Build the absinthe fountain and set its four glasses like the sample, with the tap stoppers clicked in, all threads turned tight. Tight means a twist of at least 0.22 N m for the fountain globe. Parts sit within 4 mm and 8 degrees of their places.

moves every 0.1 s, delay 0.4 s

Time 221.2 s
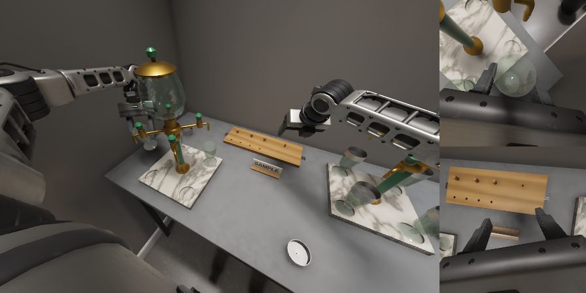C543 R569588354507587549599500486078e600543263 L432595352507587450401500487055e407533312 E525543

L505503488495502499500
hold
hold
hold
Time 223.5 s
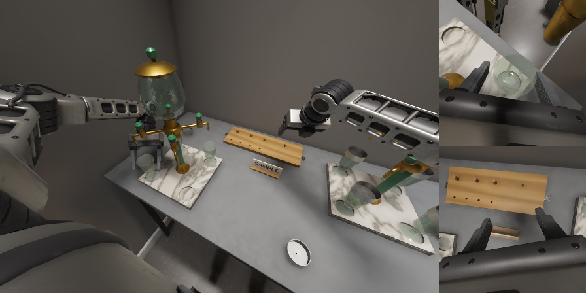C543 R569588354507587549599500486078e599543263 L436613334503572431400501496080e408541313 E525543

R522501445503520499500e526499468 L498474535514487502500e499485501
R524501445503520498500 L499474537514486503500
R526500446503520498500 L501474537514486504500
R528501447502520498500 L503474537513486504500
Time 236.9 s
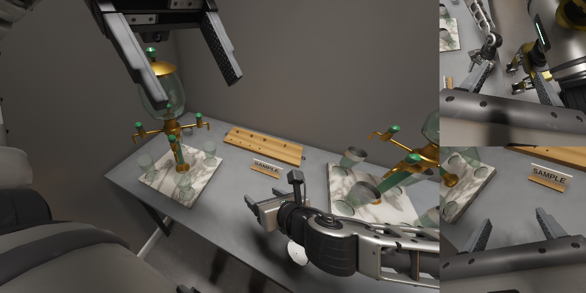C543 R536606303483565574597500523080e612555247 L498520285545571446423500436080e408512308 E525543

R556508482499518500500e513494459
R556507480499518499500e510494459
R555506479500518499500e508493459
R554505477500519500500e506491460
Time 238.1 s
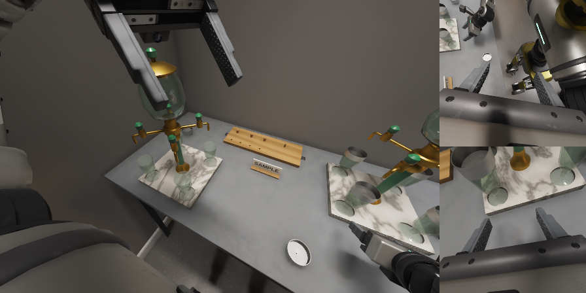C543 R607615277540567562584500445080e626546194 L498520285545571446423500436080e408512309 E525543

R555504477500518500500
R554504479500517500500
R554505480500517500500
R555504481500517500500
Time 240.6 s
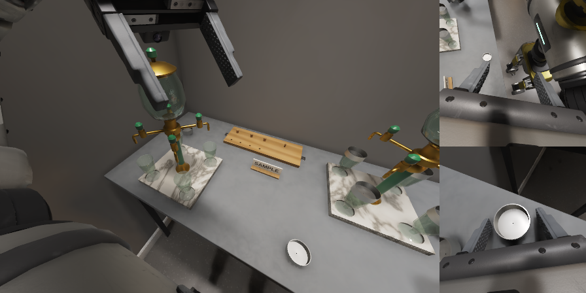C543 R692628248573567513517500401080e625547191 L498520285545571446423500436080e408512308 E525543

hold
hold
R500495500
R500486500500500500495
R493481503500497500500
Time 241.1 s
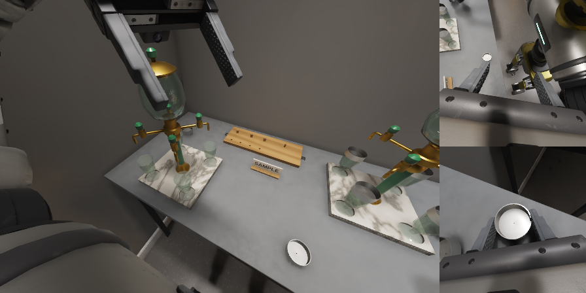C543 R692628248573567513517500402058e625547191 L498520285545571446423500436080e408512308 E525543

R481483506500490500500
R466487510500485500500
R453491514500484500500
R445494517500484500500
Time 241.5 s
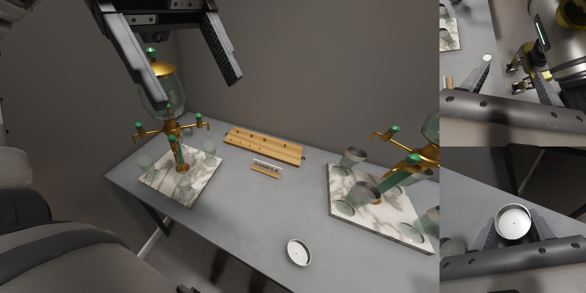C543 R692624249573567513518500402058e625546190 L498520285545571446423500436080e408512308 E525543

R443496518500484500500
R444497518501485500500
R444498518500485500500
R443498519500485500500
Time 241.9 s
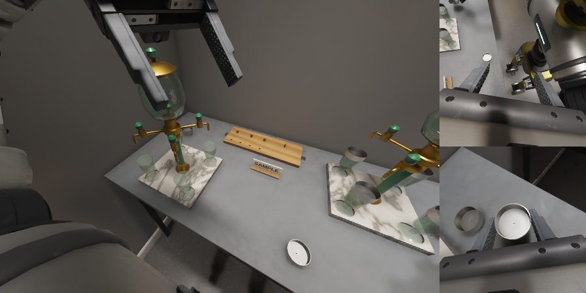C543 R676619254569567528538500407058e623541182 L498520285545571446423500436080e408512309 E525543

R443499520500485500500
R444499521500485500500
R444498521500484501500
R443498521500484501500e504508516
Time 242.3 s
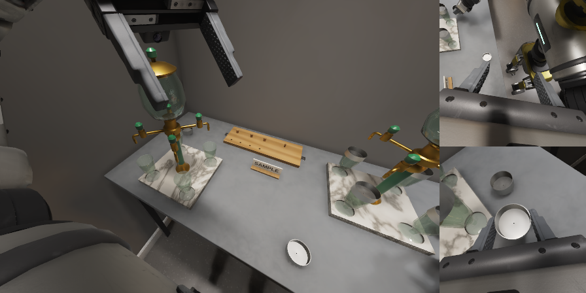C543 R651617262561567543558500418058e622540179 L498520285545571446423500436080e408512309 E525543

R444498521500484500500e505509520
R444497523500483500500
R444497523499483500500
R444496522500482500500
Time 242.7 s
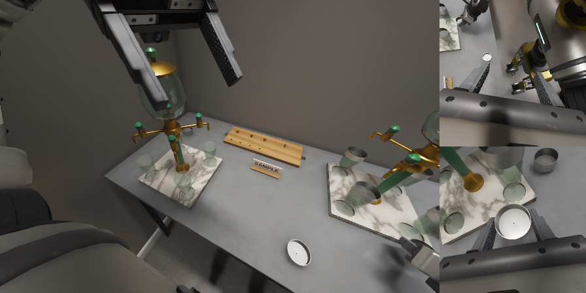C543 R627617271549567556575500434058e623543182 L498520285545571446423500436080e408512308 E525543

R443495522500482500500
R444494523500481501500e500511534
R444493523500481501500e499509537
R444492522500481500500e496510540
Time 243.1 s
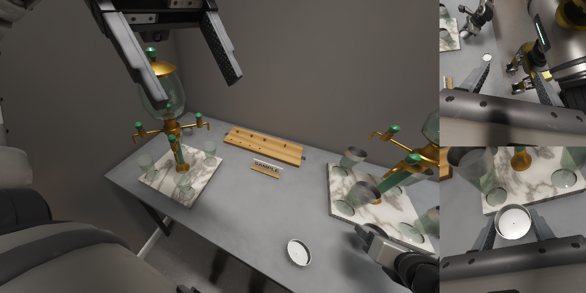C543 R603615281534567566589500454058e625547192 L498519285545571446423500436080e408511308 E525543

R443491521500481500500e494510541
R443489520500481500500e491508542
R444488519500481500500e489504543
R444487518500481500500e486501544
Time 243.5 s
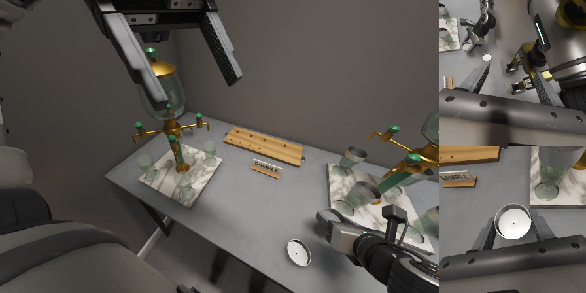C543 R579613291514567573598500480058e625553206 L498520285545571446423500436080e408511308 E525543

R444487517500482501500e483499544
R443486516500482501500e480497544
R443486515500482500500e477495544
R443486514501483500500e475493542
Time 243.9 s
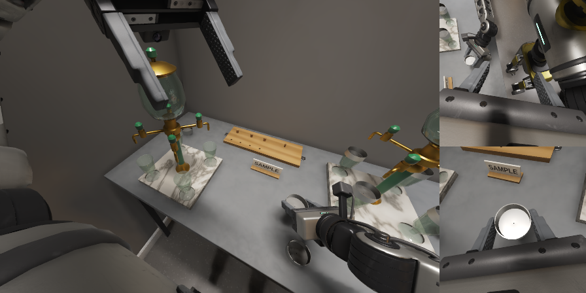C543 R555608299494567574600499509058e622556225 L498519285545571446423500436080e408511308 E525543

R443486513501483500500
R443487512500483501500
R443488511500484501500
R443489510500484500500e464489533
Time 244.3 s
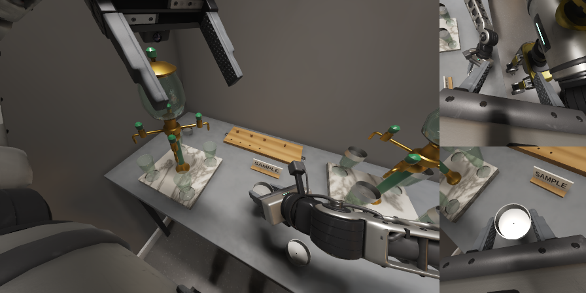C543 R530602306475567569594500535058e614555244 L498520285545571446423500436080e408511308 E525543

R442490510500484500500e463485531
R442492510500483500500e461486527
R442495510500483500500e458487524
R448497510500484501500e461488519
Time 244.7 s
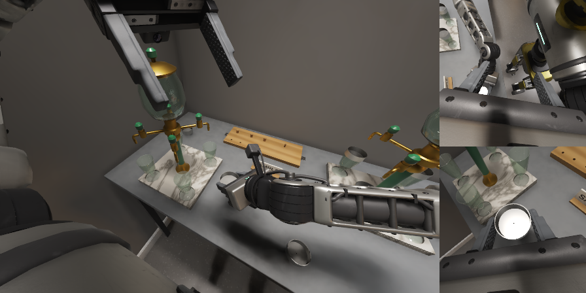C543 R506597312458567561583500556058e600552260 L498520285545571446423500436080e408512308 E525543

R458499508500487501500e468491513
R474500506501491500500e477494508
R489501503e491497503
hold
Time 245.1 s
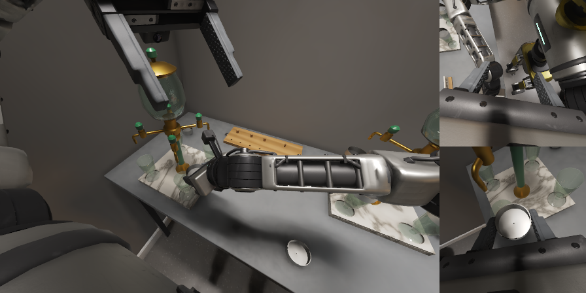C543 R481594316445567549566500575058e583546273 L498520285545571446423500436080e408511308 E525543

hold
hold
R501502499
R501505499
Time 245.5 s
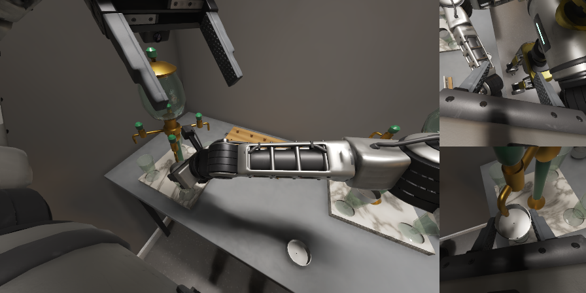C543 R471594319439567543558499582058e573543277 L498520285545571446423500436080e408512308 E525543

R500511499
R500515500
R500514500
R500511500
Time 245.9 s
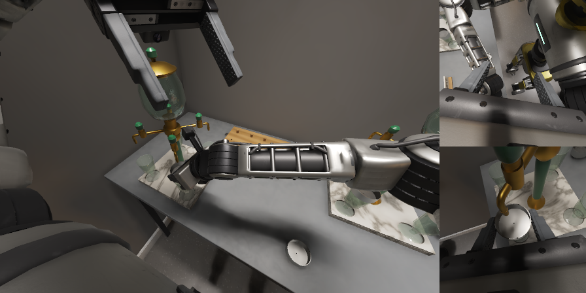C543 R471595318439567543558499582058e573544277 L498520285545571446423500436080e408511308 E525543

R500506500
hold
hold
R501501500499500499522
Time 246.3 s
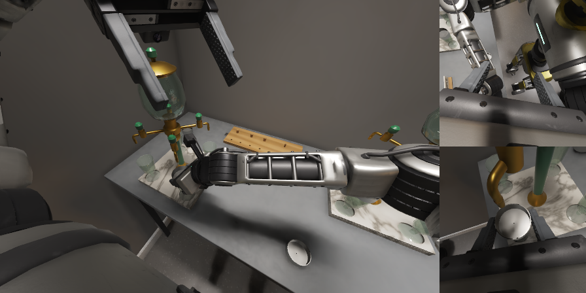C543 R471600318439567543558499582058e573548276 L498520285545571446423500436080e408512308 E525543

hold
R500500501500500500500
hold
R506494496
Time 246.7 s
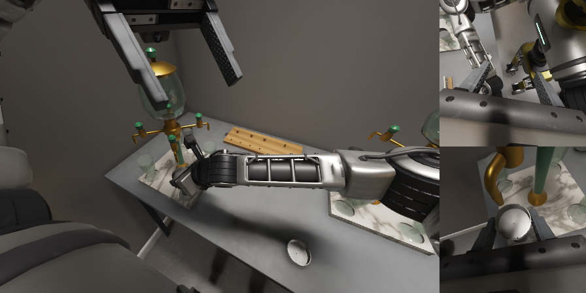C543 R471601318439567543558500582059e573549276 L498520285545571446423500436080e408512309 E525543

R516483489
R527475483499502499500
R537474480498506498500e535479489
R545479480498509497500e537481485
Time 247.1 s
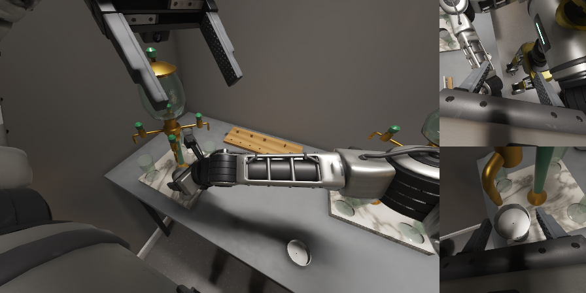C543 R471601318440567543558500582080e572548276 L498520285545571446423500436080e408512308 E525543

R550486481497510496500e538485481
R553493482497509496500e538487477 L500500500
R554497484496509496500
R555499485496510496500
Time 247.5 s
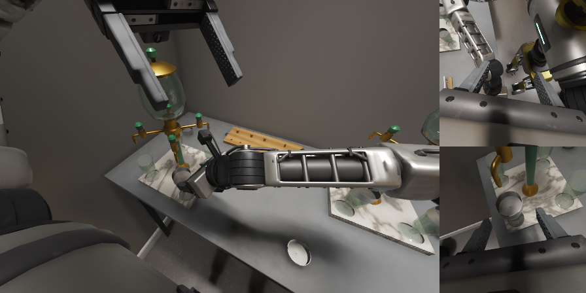C543 R484591311443569545562500578080e583543273 L498520285545571446423500436080e408512308 E525543

R556500486496509496500
R556501487495509496500 L507507498501502501500
R556501488495509496500e532486459 L520520496502504502500
R557501489495509497500 L531531494504506504500
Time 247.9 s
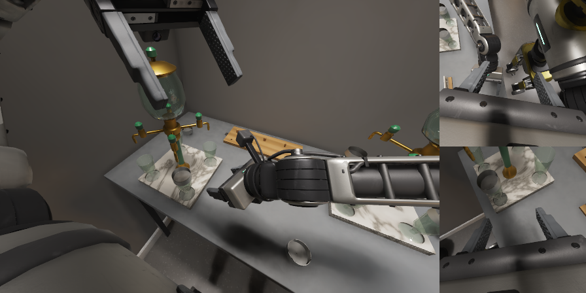C543 R507588303454574549573500569080e600536263 L498519285545571446423500436080e408511308 E525543

R557501490495508497500 L537537492506507504500
R557501489494508496500 L540539491507508504500
R556499489494508496500 L541538491507508504500e550489516
R556499489495508497500 L541537491507509504500e554489512
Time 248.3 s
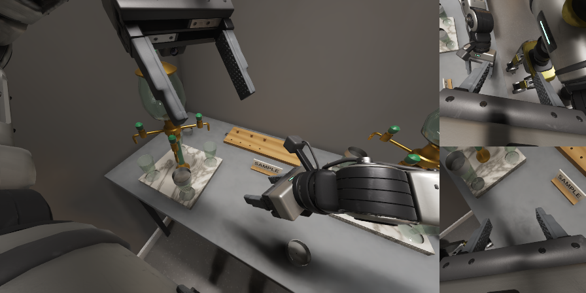C543 R531588297465579550581499558080e615533247 L504525283542573446421500439080e412511310 E525543

R556499490495507497500 L541537490507509504500e557493510
R556498489495507497500 L542537490507510503500e560498508
R555498489495507497500 L542537491506510502500e560502504
R555499488495507498500 L541538492505510502500e559508500
